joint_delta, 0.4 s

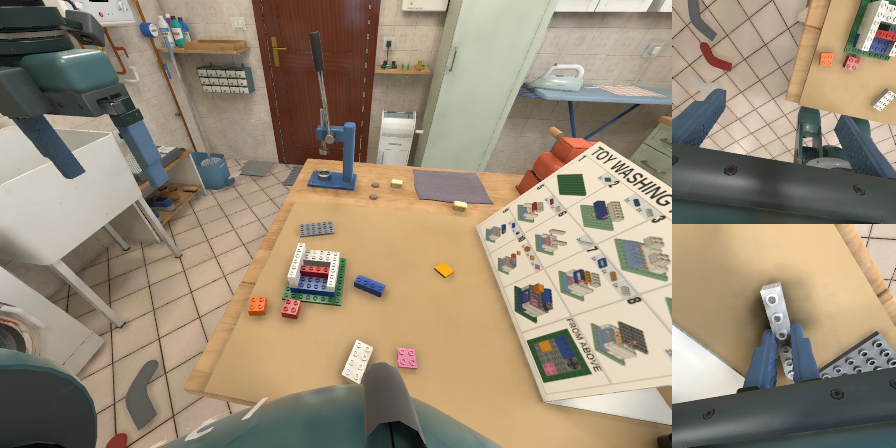R joints 97 70 -118 67 -79 71 22, 453 -564 32, 0 1 -100, -48 -88 -1, 15. L joints -6 121 32 113 128 -98 36, 333 328 336, 0 0 -100, 0 -100 0, 110. Torso joints 372. Base. Camera 112 14 487, 74 12 -66, 16 -99 0

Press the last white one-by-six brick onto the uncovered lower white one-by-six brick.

R537513513516484546507486 L500500500500500500500500
